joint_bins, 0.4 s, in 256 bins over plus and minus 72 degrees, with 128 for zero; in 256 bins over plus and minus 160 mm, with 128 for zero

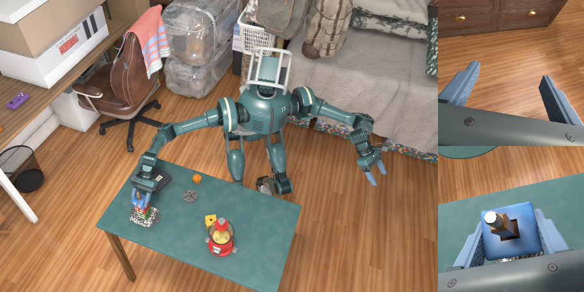R joints -12 76 39 84 60 -75 -164, 423 -705 142, 54 -37 -76, -55 -83 1, 56. L joints 94 45 -62 90 47 -103 -119, 599 347 278, 60 38 -70, 54 -84 1, 78. Torso joints 223. Base. Camera 1360 -538 1553, -64 14 -76, 21 98 0

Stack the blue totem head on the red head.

128 129 127 128 128 127 128 180 128 128 128 128 128 128 128 180 128 128 128 128
